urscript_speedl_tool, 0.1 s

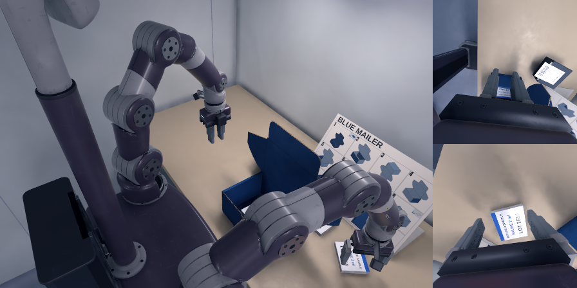R 410 889 477, -1 100 0, -99 -1 15, 94. L -20 705 848, -1 100 -1, 85 1 52, 28. Base. Camera 951, -2 66 75, 100 3 0

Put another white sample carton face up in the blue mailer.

speedl(in_tool([-0.103, 0.020, 0.039, 0.01, -0.06, -0.11]), a=5) # right
rq_move(1) # right
speedl(in_tool([0.000, 0.000, 0.000, 0.00, 0.00, 0.00]), a=5) # left
rq_move(179) # left
set_base([0.000, 0.000, 0.00])
